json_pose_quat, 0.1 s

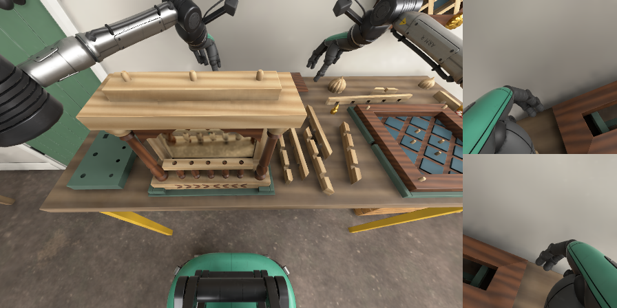R 758 -290 63, 2 25 -97, 100 -8 0, 70, tips 15 4 124, 24 89 125, 6 89 125, -10 40 66, -22 39 60. L 753 50 65, 3 -25 -97, -99 -11 0, 69, tips 15 -5 124, 24 -89 125, 6 -89 125, -10 -40 66, -21 -39 59. Base. Head 0 38. Camera 215 0 349, 56 0 -83, 0 -100 0
{"right": {"position": [0.758, -0.290, 0.063], "rotation": [0.088, -0.729, -0.672, -0.094], "gripper": 0.070, "thumb": [0.015, 0.004, 0.124], "index": [0.024, 0.089, 0.125], "middle": [0.006, 0.089, 0.125], "ring": [-0.010, 0.040, 0.066], "little": [-0.022, 0.039, 0.060]}, "left": {"position": [0.753, 0.050, 0.065], "rotation": [0.085, 0.738, -0.662, 0.095], "gripper": 0.069, "thumb": [0.015, -0.005, 0.124], "index": [0.024, -0.089, 0.125], "middle": [0.006, -0.089, 0.125], "ring": [-0.010, -0.040, 0.066], "little": [-0.021, -0.039, 0.059]}, "base": [0.000, 0.000, 0.000], "head": [0.000, 0.668]}

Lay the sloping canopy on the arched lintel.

{"right": {"position": [0.757, -0.290, 0.038], "index": [0.024, 0.088, 0.125], "little": [-0.021, 0.039, 0.059]}, "left": {"position": [0.752, 0.049, 0.038], "rotation": [0.086, 0.738, -0.662, 0.094], "gripper": 0.070, "ring": [-0.010, -0.040, 0.065], "little": [-0.021, -0.039, 0.060]}, "head": [0.003, 0.667]}
